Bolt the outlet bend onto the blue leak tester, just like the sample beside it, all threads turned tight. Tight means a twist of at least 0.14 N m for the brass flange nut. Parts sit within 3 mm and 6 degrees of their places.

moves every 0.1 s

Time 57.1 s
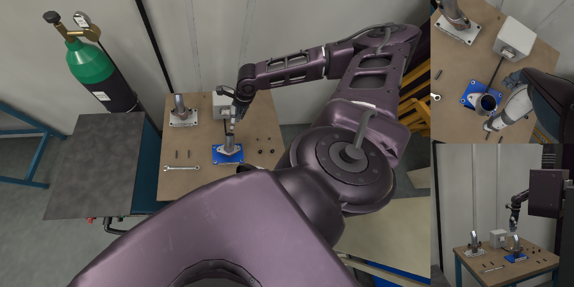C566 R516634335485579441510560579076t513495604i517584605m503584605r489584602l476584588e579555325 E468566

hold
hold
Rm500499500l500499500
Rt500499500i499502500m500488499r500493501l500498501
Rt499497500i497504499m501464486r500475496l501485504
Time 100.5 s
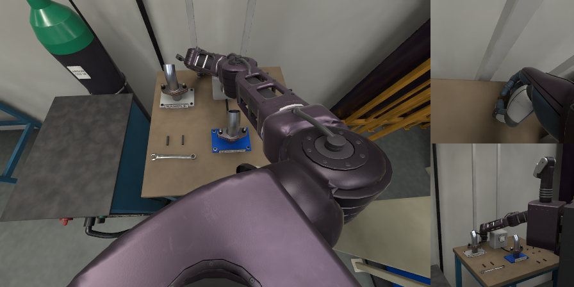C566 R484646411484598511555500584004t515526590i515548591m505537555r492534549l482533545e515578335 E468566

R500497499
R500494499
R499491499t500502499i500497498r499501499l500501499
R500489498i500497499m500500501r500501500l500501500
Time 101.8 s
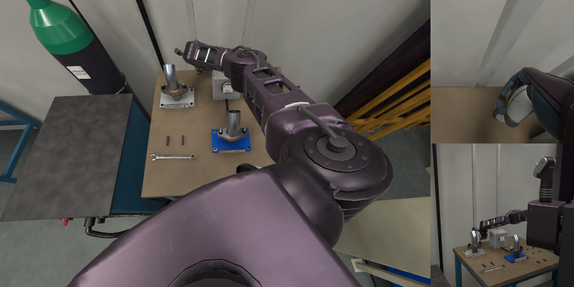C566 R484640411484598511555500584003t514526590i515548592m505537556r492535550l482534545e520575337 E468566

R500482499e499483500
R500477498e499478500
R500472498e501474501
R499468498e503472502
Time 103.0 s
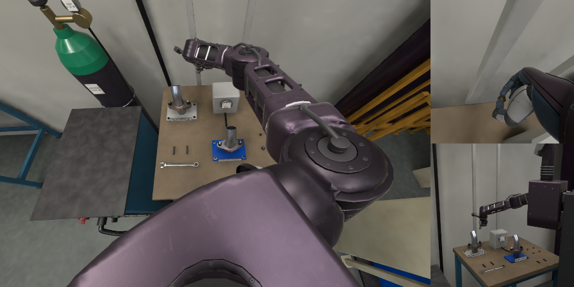C566 R484638411484598511555500584003t514526590i515548592m505537556r492535550l482534545e521573337 E468566

R500476499e499476500
R500476499e499477500
R500479498e497479499
R499485498e496484498
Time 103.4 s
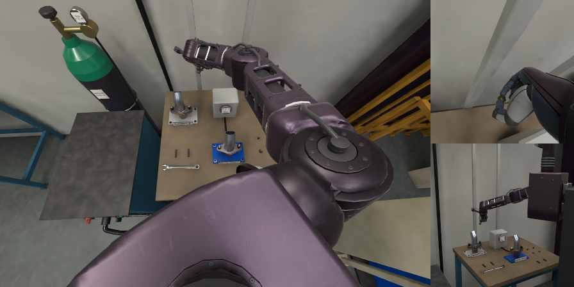C566 R484639411484598511555500584003t514526590i515548592m505537556r492535550l482534545e521574337 E468566

R499492498e497491499
hold
R500499499
hold
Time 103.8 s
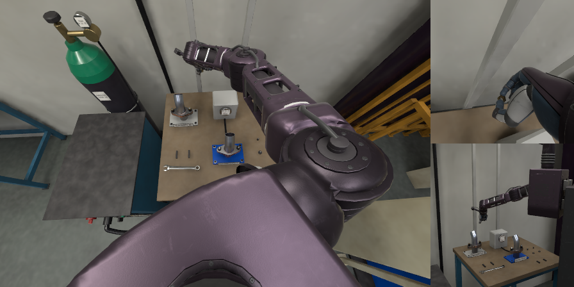C566 R484640411484598511555500584003t514526590i515548592m505537556r492535550l482534545e520574337 E468566

hold
hold
R503495492500498500500
R506492485500495500500
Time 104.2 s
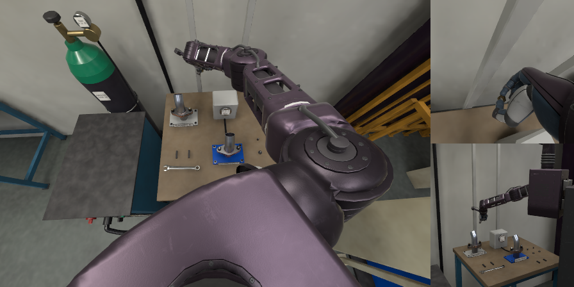C566 R484640410484598510554500584003t514526590i515548592m505537556r492535550l482534545e522574337 E468566

R513490476500492500500
R517490467500490500500
R522491457500488500500
R524492451499486500500t500502500i501496498
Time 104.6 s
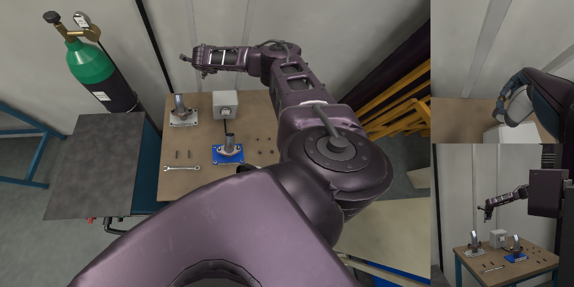C566 R490636398483598509543499590003t514526590i515548592m505537556r492535550l482534545e542571338 E468566

R525495448499486500500t500504499i501495497e557488489
R526497447499486500500m500501499r500500499e552488486
R526499446499486500500i501495497l500501499e549489483
R526500447499486500500t500505499e547490480
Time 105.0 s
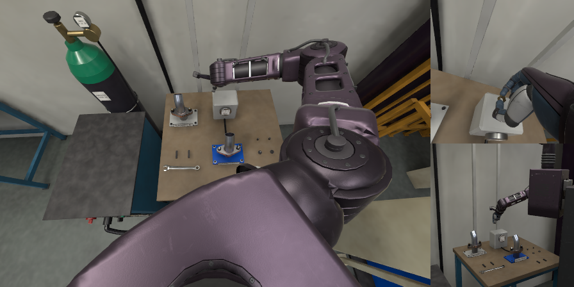C566 R500635378482598506525499597004t514526590i515548591m505537555r492535549l482534545e563567333 E468566

R526500447499486500500m500500499r500501499e542489479
R526501447499486500500
R526502447499486500500
R526505448499486500500
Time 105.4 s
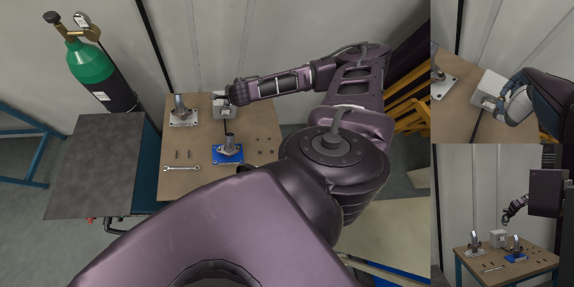C566 R511635358481598502506499600003t514526591i515548592m505537554r492536549l482535544e579563324 E468566

R525512449499486500500
R523520452499486500500
R519530459500488500500i501496498
R515538466500489500500t500503499i500497499m500500501
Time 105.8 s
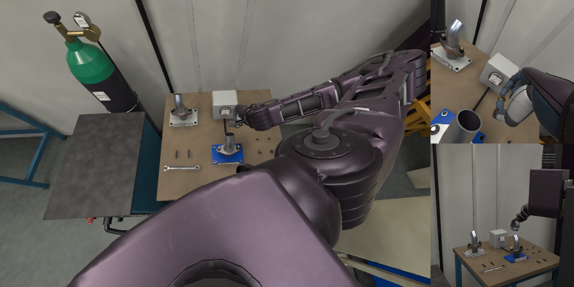C566 R521642339481598498488499599003t514526591i516548592m505537554r492536549l482535544e587561317 E468566

R511539470499491500500r500499501l501499501
R508533471499493500500m500500502
R505522472500495500500i501496498r500499502
R502512474500496500500
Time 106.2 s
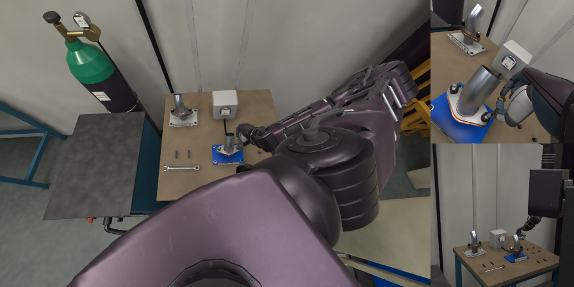C566 R525655327481598496477500597004t514526591i515548592m505537556r492535550l482534545e587567315 E468566

R500508482
R500509490
R499507497
hold
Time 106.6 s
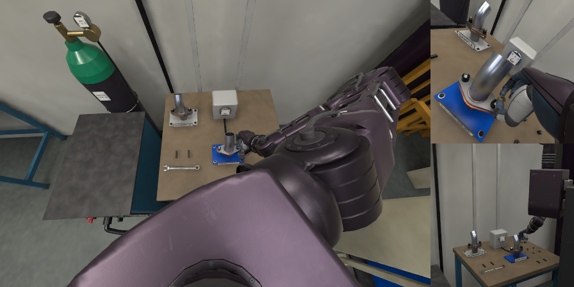C566 R525659322481598495475500597004t514526591i516548592m505537556r492535551l482534545e586570315 E468566

hold
hold
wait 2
R499500501
hold
